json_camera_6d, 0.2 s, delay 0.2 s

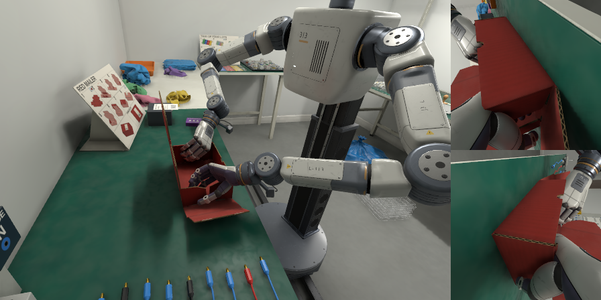R -137 25 844, -76 63 18, 28 56 -78, 5, tips 15 34 124, 21 54 124, 4 54 125, -12 53 122, -27 53 109. L -76 134 665, -78 62 -10, 45 44 -78, 26, tips 15 -26 124, 21 -67 125, 4 -68 126, -12 -68 122, -27 -70 109. Base. Camera 496, 6 -85 -52
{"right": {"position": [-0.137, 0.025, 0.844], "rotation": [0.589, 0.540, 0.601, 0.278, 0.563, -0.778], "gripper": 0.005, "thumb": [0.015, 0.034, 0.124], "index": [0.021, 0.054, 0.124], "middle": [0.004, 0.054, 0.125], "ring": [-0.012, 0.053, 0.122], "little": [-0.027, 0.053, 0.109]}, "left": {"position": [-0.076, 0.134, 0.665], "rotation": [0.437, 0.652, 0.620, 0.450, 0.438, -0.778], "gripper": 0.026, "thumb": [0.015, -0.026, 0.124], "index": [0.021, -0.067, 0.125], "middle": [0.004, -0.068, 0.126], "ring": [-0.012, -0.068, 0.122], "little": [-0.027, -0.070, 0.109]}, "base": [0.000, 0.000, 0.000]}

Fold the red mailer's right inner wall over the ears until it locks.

{"right": {"position": [-0.138, 0.026, 0.846], "rotation": [0.578, 0.549, 0.605, 0.291, 0.553, -0.780], "gripper": 0.000, "thumb": [0.015, 0.051, 0.118], "index": [0.020, 0.049, 0.122], "middle": [0.004, 0.050, 0.123], "ring": [-0.012, 0.051, 0.121], "little": [-0.027, 0.053, 0.109]}, "left": {"position": [-0.081, 0.140, 0.666], "rotation": [0.431, 0.656, 0.619, 0.453, 0.436, -0.777], "gripper": 0.026, "thumb": [0.014, -0.027, 0.124], "index": [0.021, -0.067, 0.125], "middle": [0.004, -0.068, 0.126], "ring": [-0.012, -0.068, 0.122], "little": [-0.027, -0.069, 0.109]}, "base": [0.000, 0.000, 0.000]}
